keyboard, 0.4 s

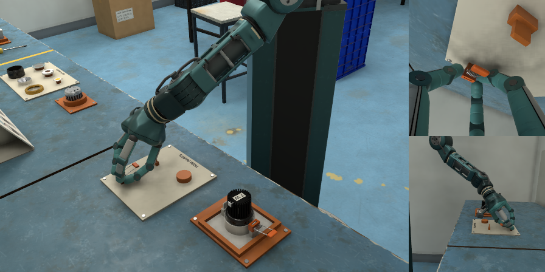R -206 526 669, -47 79 -39, 64 0 -76, 18, tips 0 -32 153, 8 5 152, -10 6 152. Base. Camera 555, -3 54 84, 100 5 0

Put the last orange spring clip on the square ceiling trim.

> x18 thumb 0 8 -2 index -4 -2 -2 middle 4 -2 -2
